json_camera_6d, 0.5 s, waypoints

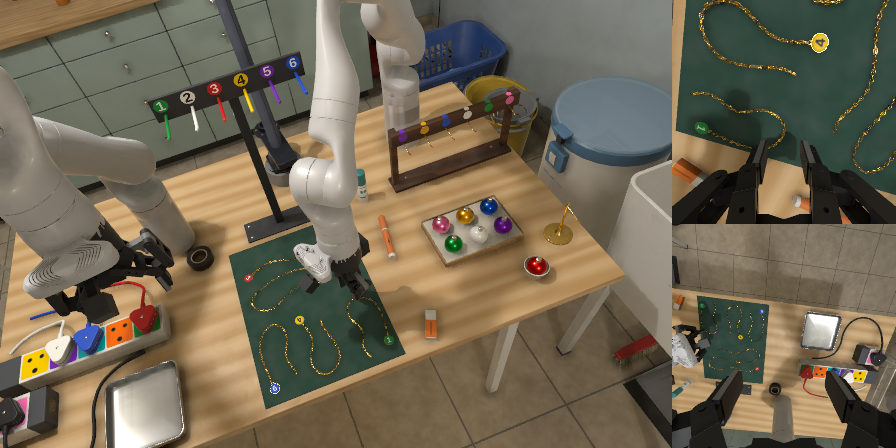R -272 97 637, 15 61 77, -89 43 -17, 85. L 27 124 975, 15 61 78, -62 -56 56, 37. Camera 1664, -15 -61 -77
{"right": {"position": [-0.272, 0.097, 0.637], "rotation": [0.435, 0.663, -0.609, -0.888, 0.427, -0.169], "gripper": 0.085}, "left": {"position": [0.027, 0.124, 0.975], "rotation": [-0.772, 0.563, -0.294, -0.617, -0.556, 0.557], "gripper": 0.037}}

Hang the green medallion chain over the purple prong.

{"right": {"position": [-0.272, 0.097, 0.637], "rotation": [0.434, 0.663, -0.609, -0.888, 0.427, -0.168], "gripper": 0.085}, "left": {"position": [0.032, 0.151, 1.006], "rotation": [-0.780, 0.557, -0.287, -0.608, -0.563, 0.560], "gripper": 0.029}}
